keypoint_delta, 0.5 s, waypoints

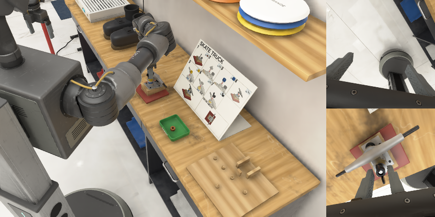R -73 903 1137, 0 100 0, 23 0 -97, 29. L -598 719 1232, 0 100 0, 92 0 -40, 110. Base. Camera 1024, -1 71 70, 100 1 0

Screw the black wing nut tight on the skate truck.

R501498499496500514503500486 L500500500 B500500500
